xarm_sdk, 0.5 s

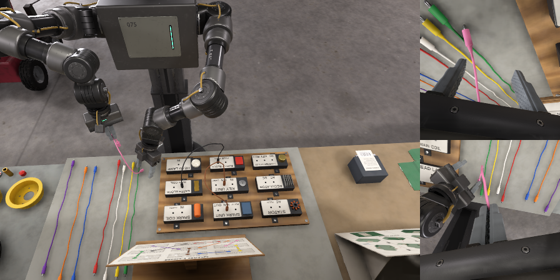R 470 -145 324, 0 0 -100, 43 -90 0, 2. L 467 -79 77, 30 -29 -91, 70 71 0, 69. Base. Camera 1060 174 1032, -61 3 -79, 5 100 0
right.set_servo_cartesian([470.4, -145.3, 323.6, 179.9, 0.0, 25.4])
right.set_gripper_position(19)
left.set_servo_cartesian([466.5, -78.6, 76.5, -180.0, 24.8, 135.6])
left.set_gripper_position(537)
base.move(0.0, 0.0, 0.0)

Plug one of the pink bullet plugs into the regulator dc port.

right.set_servo_cartesian([469.3, -144.7, 345.0, 179.8, 0.0, 25.4])
right.set_gripper_position(0)
left.set_servo_cartesian([465.7, -78.6, 72.3, -179.9, 25.0, 135.5])
